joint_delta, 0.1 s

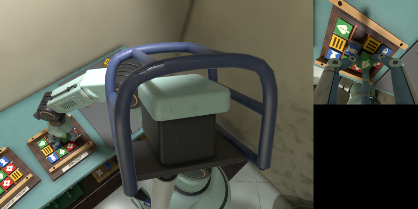R joints -35 31 102 -7 41 128, 401 287 74, 1 0 -100, 4 -100 0, 35, tips 0 -24 146, 22 12 146, -23 13 146. Torso joints 285. Base. Camera -106 386 1132, 32 -41 -85, -64 -76 12

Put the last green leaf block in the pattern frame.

R501506493506505494486t500507497i489495496m511495496 B500500500
